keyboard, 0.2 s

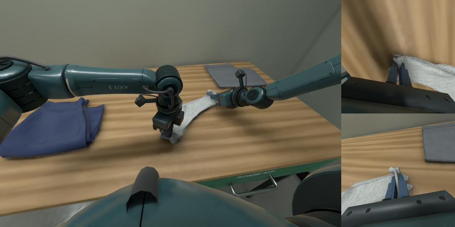R 203 375 478, -38 55 75, 90 1 44, 7. L -7 377 271, 0 100 1, 42 0 91, 7. Base. Head -9 46. Camera 1205, 0 72 70, 100 0 0

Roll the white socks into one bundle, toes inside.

R> r21 L> d1 r21
